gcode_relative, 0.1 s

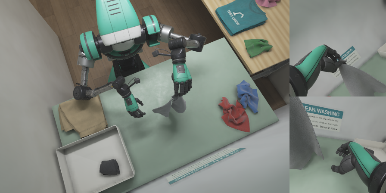R 564 -1 191, 21 45 -87, 98 -15 16, 46, tips 15 17 125, 21 77 126, 4 77 125, -13 78 122, -28 80 109. L 594 168 436, 56 -11 -82, -81 15 -57, 0, tips 19 -45 121, 23 -59 126, 4 -52 124, -12 -51 122, -28 -53 109. Base. Camera 791 -33 1206, -28 6 -96, 29 96 -2

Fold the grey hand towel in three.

T1 G91 G1 X0.4 Y5.5 Z-2.4 A0.7 B0.9 C-2.7 S45.3
